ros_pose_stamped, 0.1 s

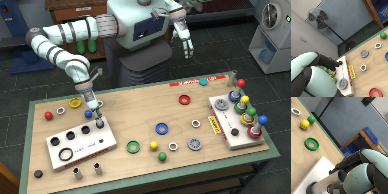R 446 -456 995, 3 2 -100, 98 -18 2, 16, tips 12 24 104, 20 53 106, 6 53 105. L 461 -74 1167, 0 0 -100, -100 0 0, 81, tips 13 10 103, 18 -89 104, 3 -90 105. Base. Camera 1020 -585 1806, -52 33 -79, 53 85 0
right_pose: {position: {x: 0.4462, y: -0.4557, z: 0.9946}, orientation: {x: 0.766, y: 0.642, z: 0.018, w: 0.000}}
right_gripper: {position: 0.0158}
right_thumb: {thumb_x: 0.0125, thumb_y: 0.0243, thumb_z: 0.1042}
right_index: {index_x: 0.0205, index_y: 0.0529, index_z: 0.1059}
right_middle: {middle_x: 0.0058, middle_y: 0.0526, middle_z: 0.1050}
left_pose: {position: {x: 0.4612, y: -0.0738, z: 1.1667}, orientation: {x: -0.707, y: 0.707, z: 0.001, w: 0.000}}
left_gripper: {position: 0.0806}
left_thumb: {thumb_x: 0.0127, thumb_y: 0.0103, thumb_z: 0.1033}
left_index: {index_x: 0.0178, index_y: -0.0890, index_z: 0.1043}
left_middle: {middle_x: 0.0034, middle_y: -0.0895, middle_z: 0.1052}
base: {forward: 0.0000, left: 0.0000, turn_left: 0.000}

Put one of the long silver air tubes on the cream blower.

right_pose: {position: {x: 0.4462, y: -0.4560, z: 0.9907}, orientation: {x: 0.766, y: 0.642, z: 0.017, w: -0.001}}
right_gripper: {position: 0.0009}
right_thumb: {thumb_x: 0.0145, thumb_y: 0.0333, thumb_z: 0.1017}
right_index: {index_x: 0.0190, index_y: 0.0474, index_z: 0.1039}
right_middle: {middle_x: 0.0053, middle_y: 0.0486, middle_z: 0.1030}
left_pose: {position: {x: 0.4619, y: -0.0744, z: 1.1666}, orientation: {x: -0.707, y: 0.707, z: 0.001, w: 0.000}}
base: {forward: -0.0001, left: 0.0002, turn_left: 0.000}
